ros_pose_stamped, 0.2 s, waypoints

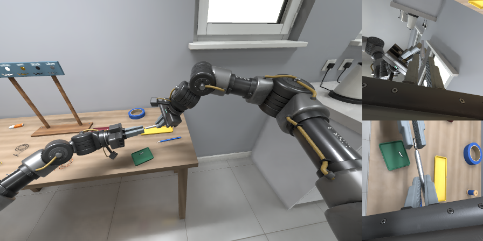R 610 16 164, 33 53 -78, 84 22 50, 9. L 595 94 153, 25 -97 0, 97 25 -8, 15. Camera 137 -13 517, 80 -12 -58, -15 -99 0
right_pose: {position: {x: 0.6095, y: 0.0162, z: 0.1637}, orientation: {x: -0.530, y: -0.782, z: -0.328, w: 0.012}}
right_gripper: {position: 0.0086}
left_pose: {position: {x: 0.5952, y: 0.0941, z: 0.1534}, orientation: {x: 0.412, y: 0.574, z: -0.455, w: 0.542}}
left_gripper: {position: 0.0146}

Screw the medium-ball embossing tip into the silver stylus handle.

right_pose: {position: {x: 0.6095, y: 0.0161, z: 0.1635}, orientation: {x: -0.530, y: -0.782, z: -0.328, w: 0.012}}
right_gripper: {position: 0.0000}
left_pose: {position: {x: 0.5951, y: 0.0938, z: 0.1534}, orientation: {x: 0.256, y: 0.658, z: -0.575, w: 0.413}}
